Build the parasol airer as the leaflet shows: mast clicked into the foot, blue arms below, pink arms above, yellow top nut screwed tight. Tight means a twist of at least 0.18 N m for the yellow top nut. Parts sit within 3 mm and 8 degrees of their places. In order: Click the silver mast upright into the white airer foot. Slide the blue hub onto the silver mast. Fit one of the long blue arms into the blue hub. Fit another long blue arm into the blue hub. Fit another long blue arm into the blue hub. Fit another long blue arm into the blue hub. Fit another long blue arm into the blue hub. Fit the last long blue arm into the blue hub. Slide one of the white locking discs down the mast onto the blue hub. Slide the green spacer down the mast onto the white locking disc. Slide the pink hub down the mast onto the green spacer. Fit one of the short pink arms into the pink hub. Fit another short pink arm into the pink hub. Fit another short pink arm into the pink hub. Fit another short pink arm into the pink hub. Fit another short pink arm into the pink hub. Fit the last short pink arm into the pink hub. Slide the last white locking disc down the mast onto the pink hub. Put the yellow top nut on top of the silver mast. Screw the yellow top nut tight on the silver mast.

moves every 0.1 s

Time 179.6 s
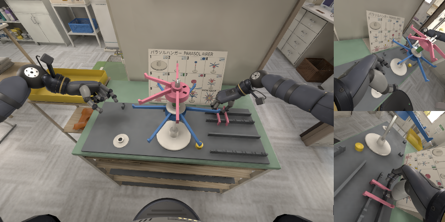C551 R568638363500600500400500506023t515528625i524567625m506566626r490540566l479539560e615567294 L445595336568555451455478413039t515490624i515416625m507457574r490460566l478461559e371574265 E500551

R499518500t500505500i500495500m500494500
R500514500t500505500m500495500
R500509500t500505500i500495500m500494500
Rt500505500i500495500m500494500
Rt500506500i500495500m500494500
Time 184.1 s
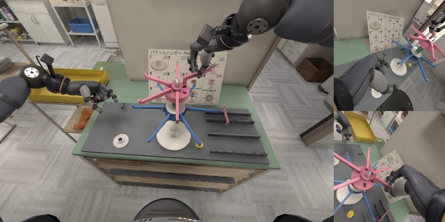C551 R525567345501600505448497585003t516538625i524556625m507555626r490543556l478542551e612523292 L445595336568555451455478413039t515490624i515416625m507457574r490460566l478461559e371574265 E500551

R501504500498501499500
R501504500498501499500
R501503500
R500504500
R500505500e499498500
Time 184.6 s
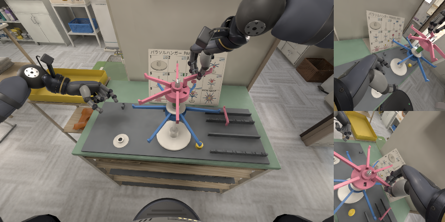C551 R525569345502600502449499586003t516538625i524556625m507555626r490543556l478542551e612524293 L445595335568555451455478413039t515490624i515416625m507457574r490460566l478461559e371574265 E500551

R500506500
R500505500
hold
hold
hold
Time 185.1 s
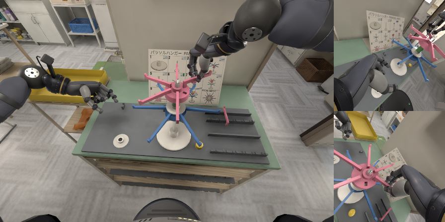C551 R525571345502600502449499586003t516538625i524556625m507555626r490543556l478542551e612524293 L445595335568555451455478413039t515490624i515416625m507457574r490460566l478461559e371574265 E500551

R499502499501500499500
R499503500501500498500
R499505500501500498500
R500506500
R500507499
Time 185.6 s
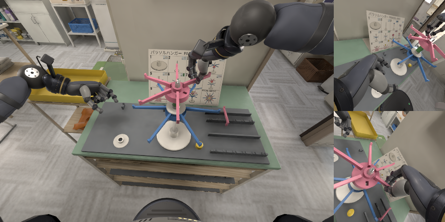C551 R525573345504600504449499586003t516538625i524556625m507555626r490543556l478542551e612524293 L445595335568555451455478413039t515490624i515416625m507457574r490460566l478461559e371574265 E500551

R500506500
R500504500499500501500i498493498m498488494
hold
R500500500500500500500
hold
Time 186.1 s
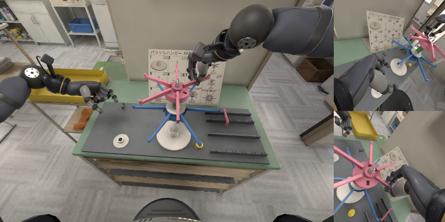C551 R525575345504600503449499586003t515538625i523556626m506555626r490543556l478542551e612525294 L445595336568555451455478413039t515490624i515416625m507457574r490460566l478461559e371574265 E500551

Rt500512496i499495498m500491495
Rt500504499i500498500m500497499
R500499500t500499500i500501500m500501500
Rt500498500i500502500m500502500
R500499500t500497500i500504500m500503500
R500498500t500496500i500505500m500504500
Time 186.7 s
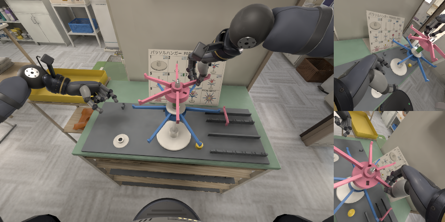C551 R525575345504600503449499586008t515535625i523559626m506557626r490543556l478542551e612525294 L445595335568555451455478413039t515490624i515416625m507457574r490460566l478461559e371574265 E500551

R501496500t500489499i500511499m500511499r500498503l500498503
R501488500t500489499m500511499r500497504l500499503
R504479502500499501500t500492499r500498507l501498506
R518475510498495502500i500502500r500500504l501499503
R534477520497490503500r500500503l501498503
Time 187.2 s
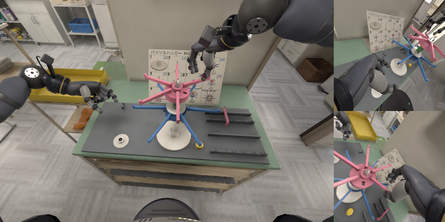C551 R528567347502600502446499584030t515524624i523569625m506569625r490541562l478540556e614524292 L446595336568555451455478413039t515490624i515416625m507457574r490460566l478461559e371574265 E500551

R545492526497486502500r500500502l501499503
R547509528499483501500t500501500r500500502e516521490
R543526524500482500500r500500502e514523492
R537537517500482500500r500500502l500500501e511525495
R532544511500483500500
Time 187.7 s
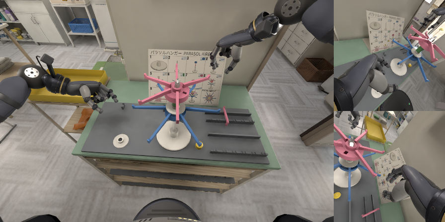C551 R549571359500600499425500567030t515524624i523569625m506570625r490541565l479539559e622536287 L445595335568555451455478413039t515490624i515416625m507457574r490460566l478461559e371574265 E500551

R530548508501483500500
R528551505501483500500
R526553503500484499500
R523553502500484499500e500520501
R522553501501484500500
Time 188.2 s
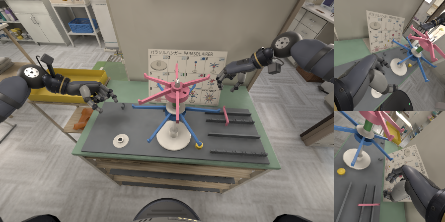C551 R565601363500600499407500538030t515525624i523569625m506570625r490541566l479539559e624549286 L445595336568555451455478413039t515490624i515416625m507457574r490460566l478461559e371574265 E500551

R522554500501485500500
R522554500500485499500
R521552500500486499500
R518547499500487500500e490519509
R513535499500490500500
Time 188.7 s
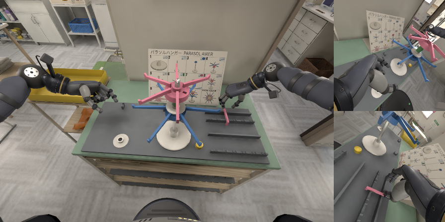C551 R576629362500600500401500512030t515525624i523569625m506570625r490541566l479539559e620562290 L445595335568555451455478413039t515490624i515416625m507457574r490460566l478461559e371574265 E500551

R508522499501494500500
R503510499
R501502500500499499500
hold
R500499500500500500500
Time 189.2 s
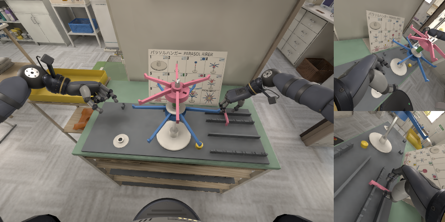C551 R579635363500600500400500506030t515525624i523569625m506570625r490541566l479539559e618565292 L445595336568555451455478413039t515490624i515416625m507457574r490460566l478461559e371574265 E500551

R500501500t500504500i500497500m500496500
R500508500t500505500m500495500
R500515500i500496500
R500519500t500504500i500496500m500495500
R500519500t500504500m500495500
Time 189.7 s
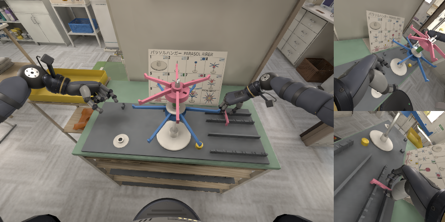C551 R579641363500600500400500506020t515530624i523565625m506564625r490541566l479539559e617568292 L445595335568555451455478413039t515490624i515416625m507457574r490460566l478461559e371574265 E500551

R500514500t500504500i500496500m500495500
R500508500t500504500i500496500m500495500
R500504500t500504500m500495500
Rt500504500i500496500m500495500
Rt500504500i500496500m500495500
